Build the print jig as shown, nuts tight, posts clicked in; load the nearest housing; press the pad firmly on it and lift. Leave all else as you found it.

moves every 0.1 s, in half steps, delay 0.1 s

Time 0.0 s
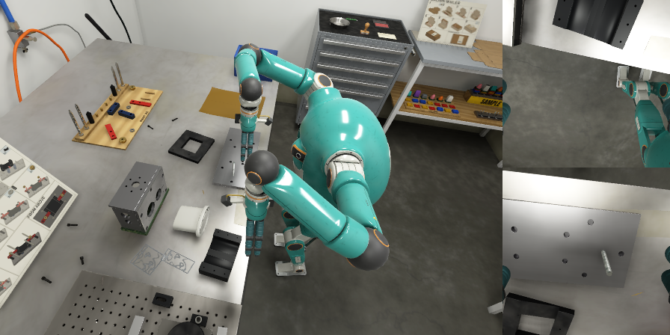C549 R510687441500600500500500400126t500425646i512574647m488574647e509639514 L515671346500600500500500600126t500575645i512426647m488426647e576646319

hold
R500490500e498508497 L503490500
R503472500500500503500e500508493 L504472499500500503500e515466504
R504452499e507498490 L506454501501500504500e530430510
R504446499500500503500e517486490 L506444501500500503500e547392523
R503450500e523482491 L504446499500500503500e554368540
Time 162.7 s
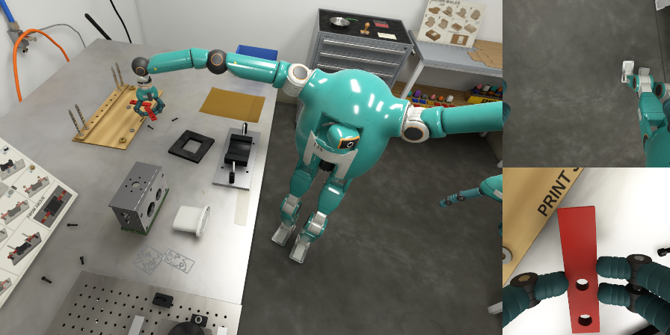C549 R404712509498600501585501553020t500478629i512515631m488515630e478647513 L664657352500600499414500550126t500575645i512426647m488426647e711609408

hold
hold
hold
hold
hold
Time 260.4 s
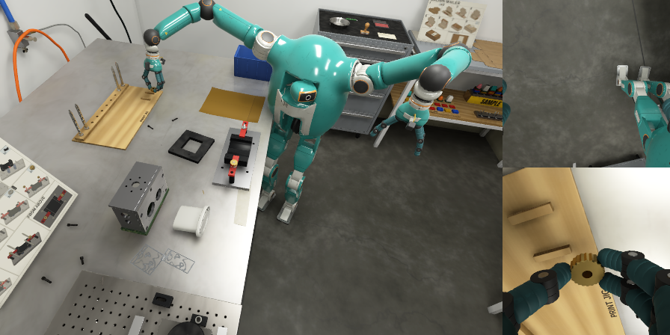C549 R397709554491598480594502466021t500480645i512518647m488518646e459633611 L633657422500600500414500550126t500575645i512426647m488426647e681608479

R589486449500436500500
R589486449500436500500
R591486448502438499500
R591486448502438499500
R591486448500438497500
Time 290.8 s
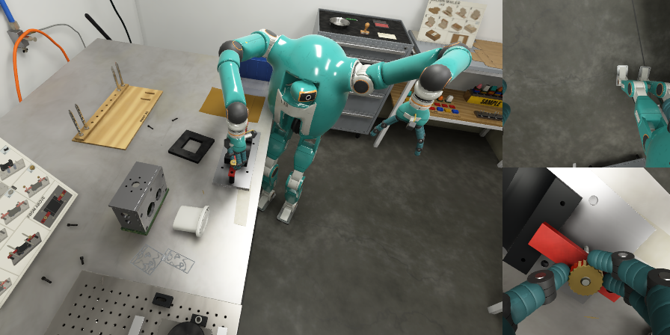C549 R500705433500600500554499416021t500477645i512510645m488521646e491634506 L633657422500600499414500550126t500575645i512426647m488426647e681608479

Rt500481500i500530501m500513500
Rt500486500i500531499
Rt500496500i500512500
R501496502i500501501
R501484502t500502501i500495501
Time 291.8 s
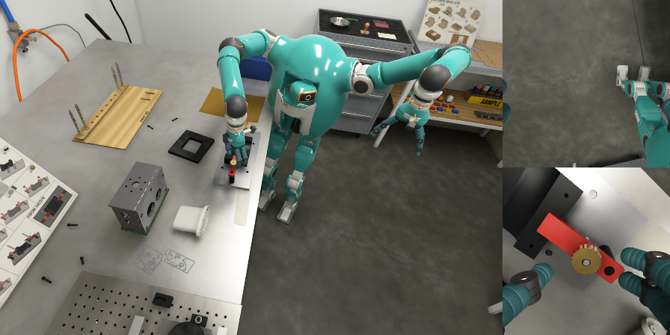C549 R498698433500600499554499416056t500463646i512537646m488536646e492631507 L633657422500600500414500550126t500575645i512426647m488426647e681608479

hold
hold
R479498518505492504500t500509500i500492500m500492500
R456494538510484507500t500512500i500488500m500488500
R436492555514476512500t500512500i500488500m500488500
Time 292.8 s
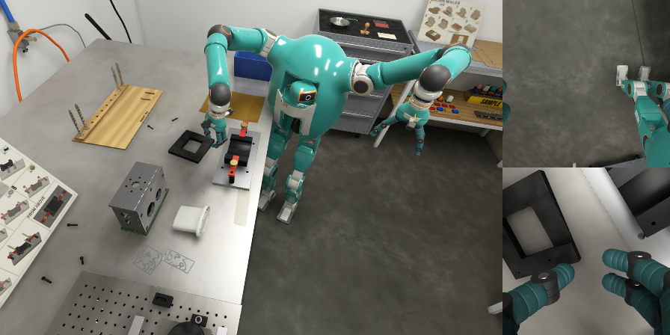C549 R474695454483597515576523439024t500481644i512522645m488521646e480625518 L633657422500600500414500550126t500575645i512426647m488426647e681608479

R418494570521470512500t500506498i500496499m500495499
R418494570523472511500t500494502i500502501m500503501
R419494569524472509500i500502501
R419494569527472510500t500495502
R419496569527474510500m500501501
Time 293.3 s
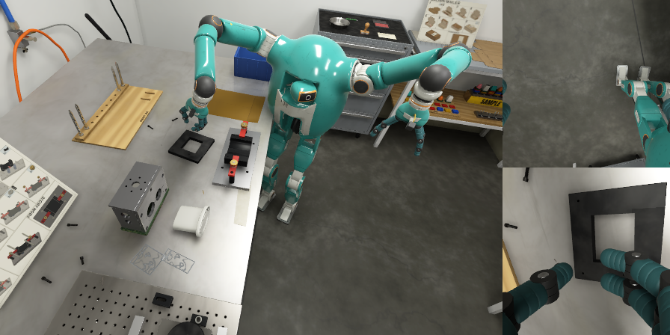C549 R451693474467590528586541468024t500479645i512520646m488520646e471621529 L633657422500600500414500550126t500575645i512426647m488426647e681608479

R418496570528474507500e479492535
R418498570528474507500
R418498570527474510500
R419498569528474507500
R418498570531476505500
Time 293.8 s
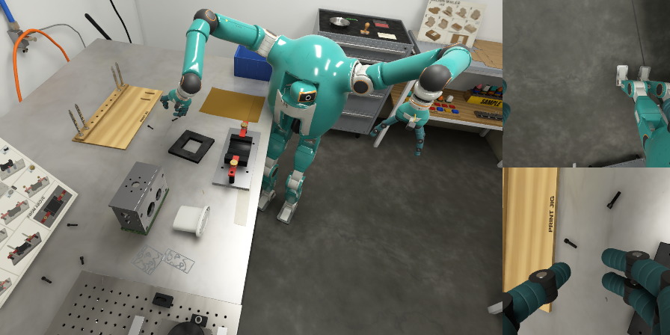C549 R428692494452578540586551502026t500478646i512521646m488521647e465620539 L633657422500600500414500550126t500575645i512426647m488426647e681608479

R418500570532478504500
R419500569532480504500
R418500570532480504500e478518534
R418502570532480504500e474526539
R418502570532480504500e477526539
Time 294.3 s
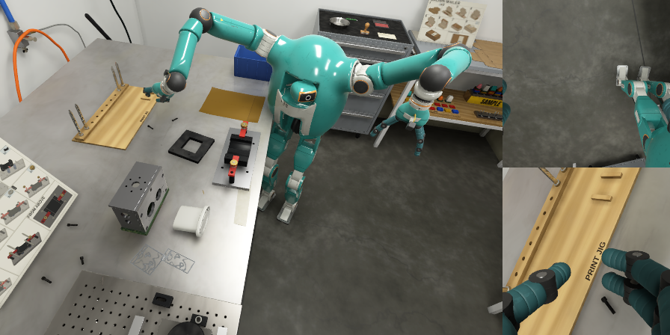C549 R405691514441563551581547535026t500478646i512521646m488521647e459623549 L633657422500600500414500550126t500575645i512426647m488426647e681608479

R418502570532480504500e478528541
R418502570534482502500e480528537
R418506570536484501500e483532530
R417506569536486501500e483534525
R417502569536488501500e487534522
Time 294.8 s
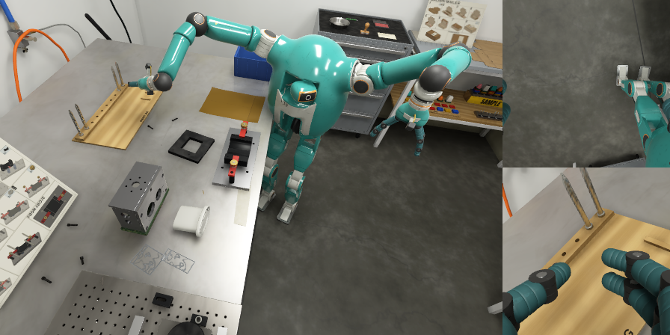C549 R383692534432545558573532561026t500478646i512521646m488521647e453631559 L633657422500600500414500550126t500575645i512426647m488426647e681608479

R419508572537488500500e486538518
R418506570537488500500e487540519
R418508570537488500500e489544515
R421510568534488500500
R444522549524492502500
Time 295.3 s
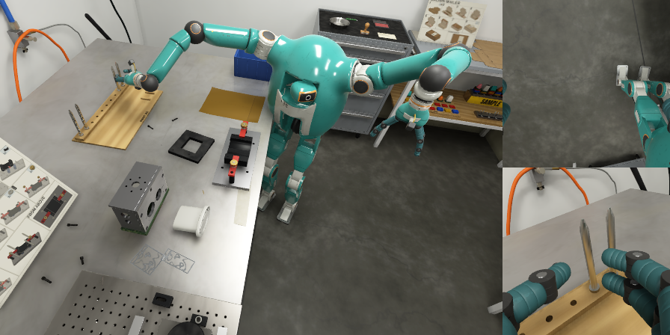C549 R360692554426524563566507575026t500478646i512521646m488521647e449642564 L633657422500600500414500550126t500575645i512426647m488426647e681608479

R470538527514494502500
R489528508506496501500
hold
R502502499
R500502500
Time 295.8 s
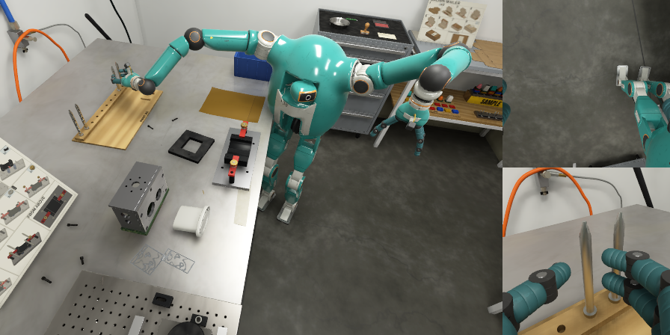C549 R354697560423517562563500578026t500478646i512521646m488521647e449649563 L633657422500600500414500550126t500575645i512426647m488426647e681608479

hold
hold
R492502506502500499500
R482502513
R477504517
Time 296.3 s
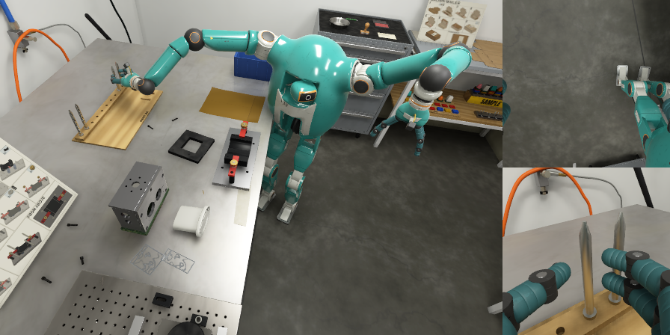C549 R353698561424517562563499578026t500478646i512521646m488521647e449649563 L633657422500600500414500550126t500575645i512426647m488426647e681608479

R479504515
R481504514
R482504513
R490502510
hold
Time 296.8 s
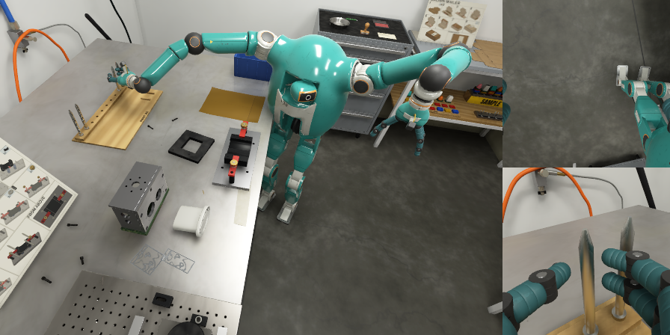C549 R347699565424517562563499578026t500478646i512521646m488521647e449654562 L633657422500600500414500550126t500575645i512426647m488426647e681608479

hold
hold
Rt500505500i500496500m500495500
hold
Rt500505500i500496500m500494500
Rt500505500i500496500m500494500
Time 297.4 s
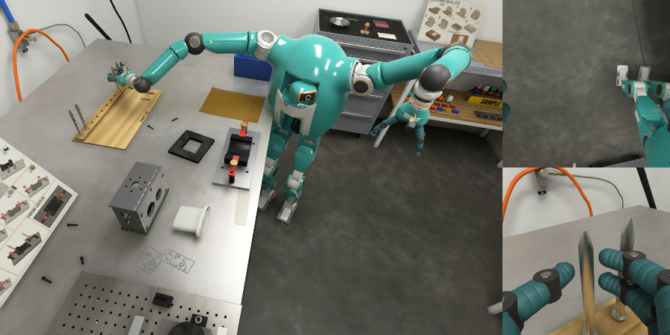C549 R347699565423517562563499578018t500482646i512518646m488517647e449654563 L633657422500600500414500550126t500575645i512426647m488426647e681608479

Rt500505500i500496500m500494500
Rt500505500i500496500m500494500
Rt500505500i500496501m500499500
Rt500500499i500496500
Rt500500499i500498500
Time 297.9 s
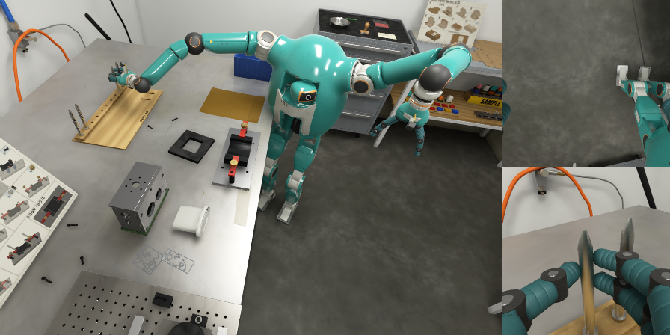C549 R347699565423517562563499578009t500487646i512513647m488513648e449654563 L633657422500600500414500550126t500575645i512426647m488426647e681608479

Rt500506498i500497499m500493498
Rt500511497i500495498m500491497
Rt500514495i500492497m500489496
Rt500512495i500492496
hold
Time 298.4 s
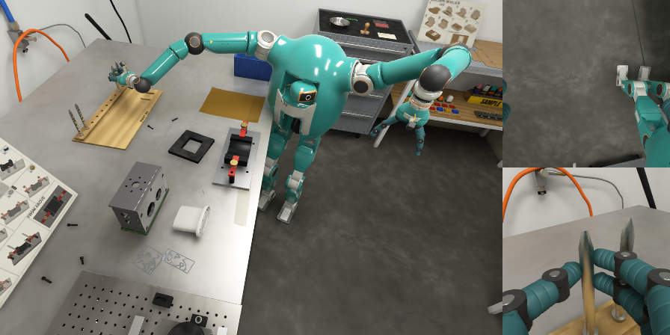C549 R347699565423517562563499578007t500488646i512512647m488512647e449654563 L633657422500600500414500550126t500575645i512426647m488426647e681608479

hold
R500490500
R500478500
R498460501
R498450501
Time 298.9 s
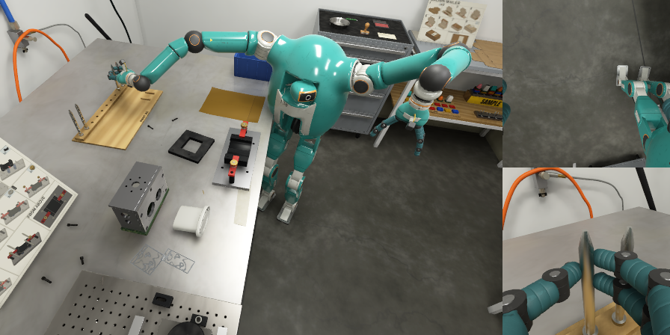C549 R347696565423517562563499578007t500488646i512512646m488512647e449652563 L633657422500600500414500550126t500575645i512426647m488426647e681608479

R500444500
R500446500
R500468500
R500490500
hold
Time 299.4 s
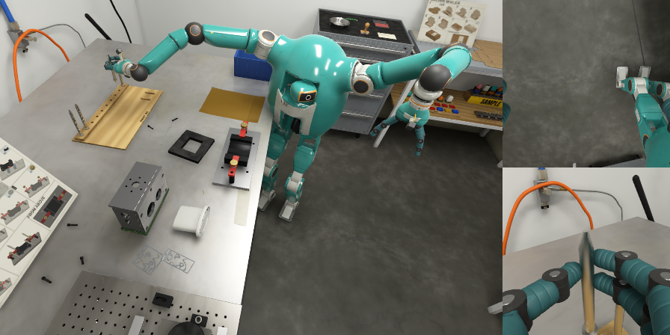C549 R347684565424517562563499578007t500488646i512512646m488512647e449644567 L633657422500600500414500550126t500575645i512426647m488426647e681608479

hold
B500501501
B494505508
B485512520
B476520532
R511490505 B470525539
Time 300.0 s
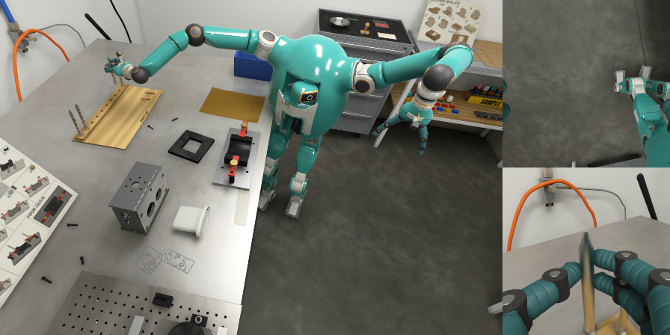C549 R349685559422518560561498580007t500488646i512512646m488512647e452645564 L639657424501600500412501548126t500575645i512426647m488426647e687608483

B469526540
B473522535
B481515525
B492506511
hold
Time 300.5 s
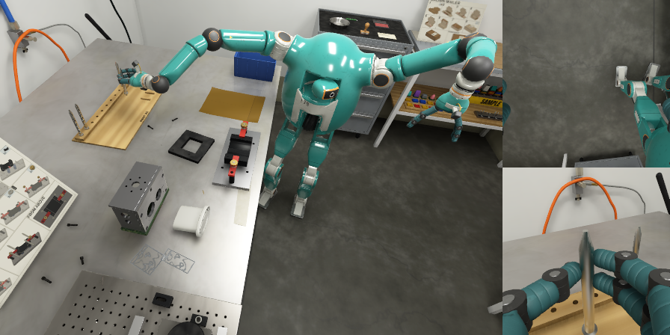C549 R370683536415517549550499587007t500488646i512512646m488512647e469644554 L675657441500600499407500536126t500575645i512426647m488426647e713608504

hold
hold
hold
hold
hold
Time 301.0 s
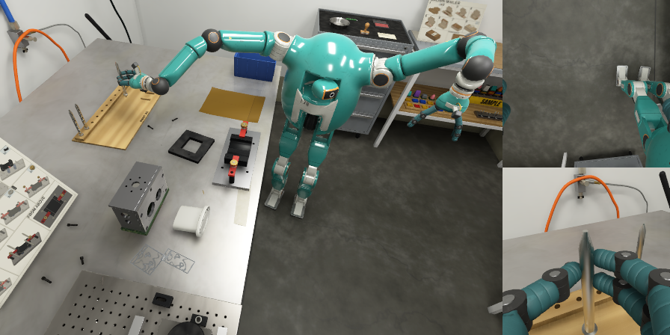C549 R369684536414517549549499587007t500488646i512512646m488512647e469644554 L674657441500600500407500536126t500575645i512426647m488426647e713608505

hold
hold
hold
R525498487500494500500
R549496469500488500500
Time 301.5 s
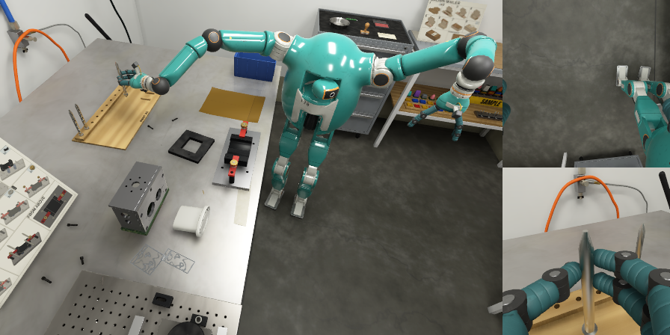C549 R369684536414517549549499587007t500488646i512512646m488512647e469644554 L674657441500600500407500536126t500575645i512426647m488426647e713608505

R570494456500484500500
R584494448500480500500
R589496445500480500500
R590496444500480500500
R590496444500478500500
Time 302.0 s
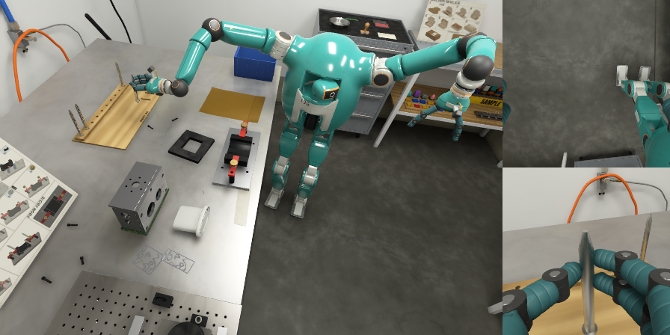C549 R388684523408518534535499594007t500488646i512512646m488512647e469636561 L674657441500600500407500536126t500575645i512426647m488426647e713608505

R590494444499478498500e506480498
R590494444499480498500e508482487
R592496442500480500500e507486482
R592498442502478499500e508490477
R587494443502478499500
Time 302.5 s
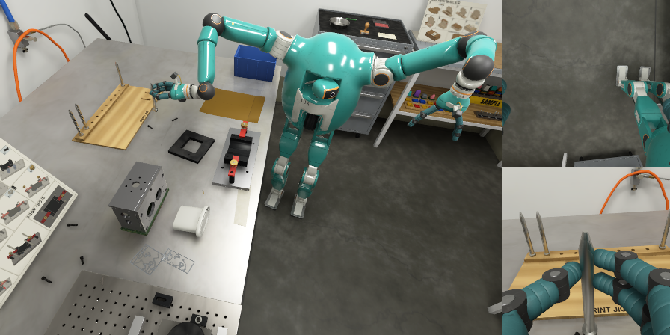C549 R413683507403519515515499599007t500488646i512512646m488512647e471631560 L674657441500600500407500536126t500575645i512426647m488426647e713608505

R587492443500480500500
R590498444500480500500
R590496444500478500500
R589494442500478500500e518490457
R589496445500478500500e522488452
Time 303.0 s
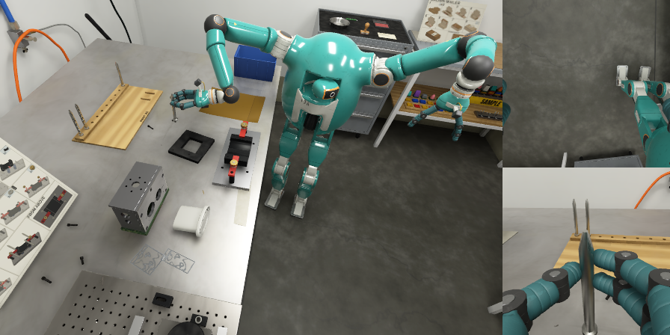C549 R437682490402519494494498600007t500488646i512512646m488512647e473629552 L674657441500600500407500536126t500575645i512426647m488426647e713608505

R590496444500478500500
R587496443502478499500
R589494442502478499500
R590496444500480500500e540484443
R589496445500480500500e549476442
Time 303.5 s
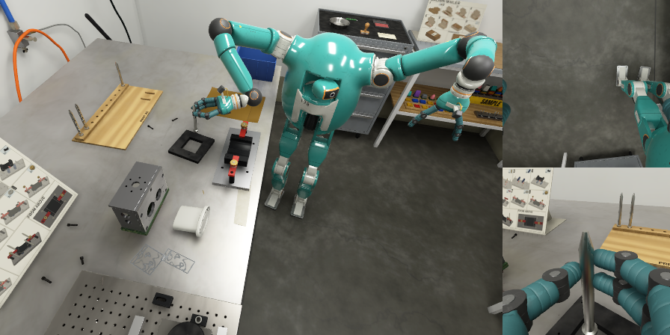C549 R462680474405520474473498596007t500488646i512512646m488512647e480627538 L674657441500600500407500536126t500575645i512426647m488426647e713608505

R587494443500478500500e546482448
R587498443502478499500e545490450
R589496442499478498500e555480450
R589496445499478498500e557482453
R590492444500478500500e552490459
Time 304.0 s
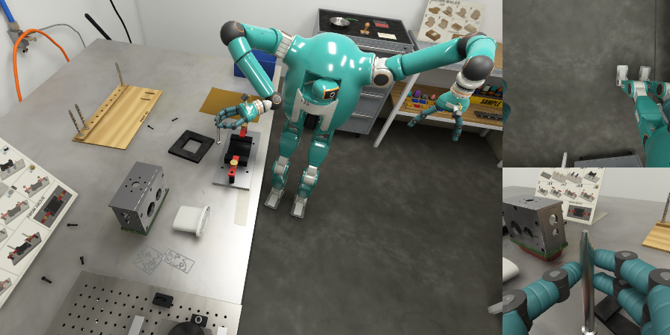C549 R486680458413520456455498589007t500488646i512512646m488512647e494623523 L674657441500600500407500536126t500575645i512426647m488426647e713608505

R589496445502478499500e549498462
R586496444502478499500
R583500447500478500500
R560514461500484500500
R535534480500490500500
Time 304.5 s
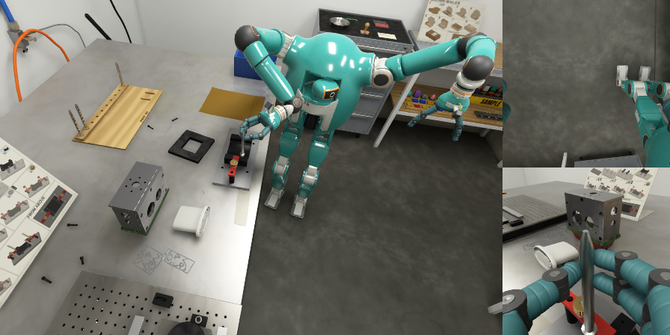C549 R510678442423521439437498578007t500488646i512512646m488512647e507622512 L674657441500600500407500536126t500575645i512426647m488426647e713608505

R513542491
R503542498
R498542501
R498540504
R499538506
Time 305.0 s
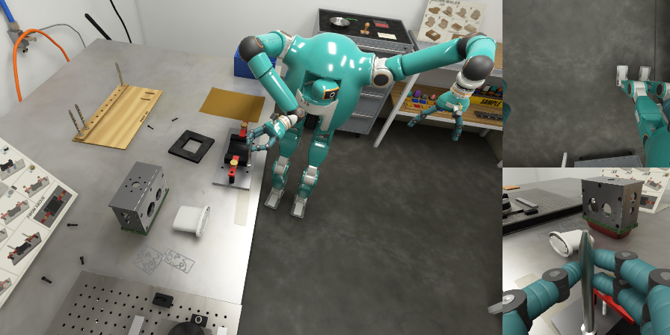C549 R515689438426520436434498575007t500488646i512512646m488512647e510629507 L674657441500600500407500536126t500575645i512426647m488426647e713608505

R499532506
R498518504
R498506501
hold
hold
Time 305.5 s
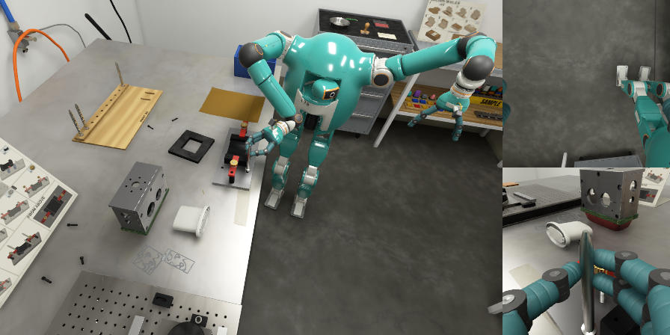C549 R515696439426520436434498575007t500488646i512512646m488512647e511634506 L674657441500600500407500536126t500575645i512426647m488426647e713608505

R501502502
R501504502
R500508503
R498510501
R500512500
R502512499
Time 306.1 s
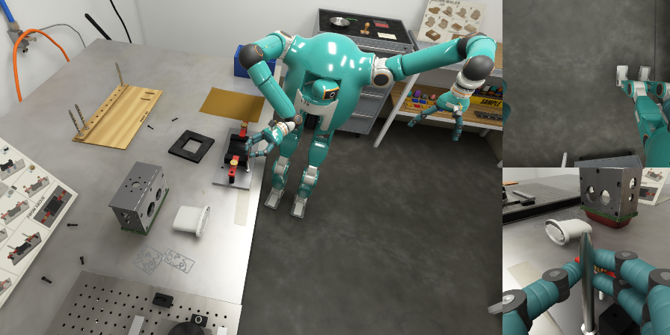C549 R515698440426521436434498575007t500488646i512512646m488512647e511635505 L674657441500600500407500536126t500575645i512426647m488426647e713608505

hold
hold
hold
R498500501t500519490i500486494m500483492
R498502501t500528483i500478489m500475487
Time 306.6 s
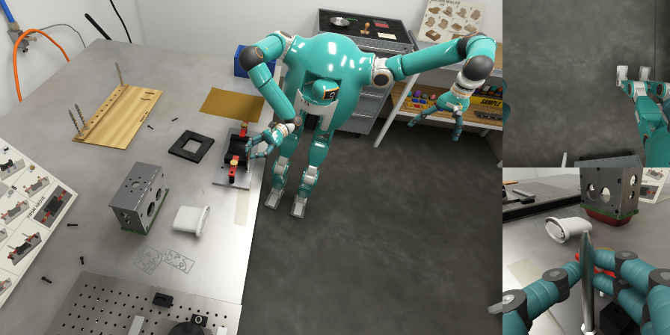C549 R515699440426521436434498575007t500488646i512512646m488512647e511637505 L674657441500600500407500536126t500575645i512426647m488426647e713608505

R500504500t500531480i500475487m500472485
R502508499
R500510500t500530481
R501512502
R501516502
